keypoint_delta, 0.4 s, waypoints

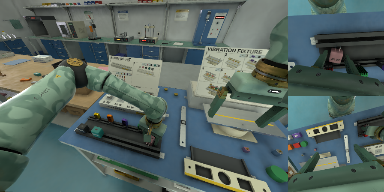R 257 216 172, 0 100 0, -96 0 28, 110. L 31 465 233, -6 99 -8, -85 -1 53, 52. Base. Camera 454, 0 63 77, 100 0 0

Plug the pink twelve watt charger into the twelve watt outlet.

R500500500 L500504499500501501500501501 B500500500
